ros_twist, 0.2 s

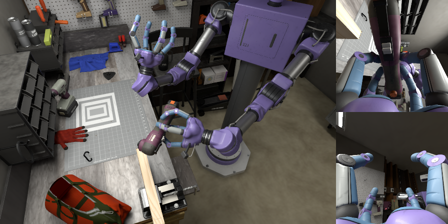R 527 -374 532, -57 -8 82, -68 61 -41, 143, tips 0 -81 179, 81 0 179, 0 82 179, -81 0 179. L 778 -181 248, 12 -99 -11, 71 1 70, 52, tips 0 38 175, 38 -11 176, 11 -34 174, -29 14 173. Camera 1254 136 948, -58 -35 -74, -53 85 1

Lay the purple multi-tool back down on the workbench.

right_twist: {linear: {x: 0.029, y: -0.094, z: -0.023}, angular: {x: 0.58, y: -0.22, z: 0.73}}
right_gripper: {position: 0.143}
right_thumb: {thumb_x: 0.000, thumb_y: 0.000, thumb_z: 0.000}
right_index: {index_x: 0.000, index_y: 0.000, index_z: 0.000}
right_middle: {middle_x: 0.000, middle_y: 0.000, middle_z: 0.000}
right_ring: {ring_x: 0.000, ring_y: 0.000, ring_z: 0.000}
left_twist: {linear: {x: 0.020, y: -0.002, z: 0.003}, angular: {x: -0.03, y: -0.47, z: 0.03}}
left_gripper: {position: 0.037}
left_thumb: {thumb_x: 0.000, thumb_y: 0.000, thumb_z: 0.000}
left_index: {index_x: 0.000, index_y: 0.000, index_z: 0.000}
left_middle: {middle_x: 0.005, middle_y: 0.003, middle_z: -0.005}
left_ring: {ring_x: 0.000, ring_y: 0.000, ring_z: 0.000}
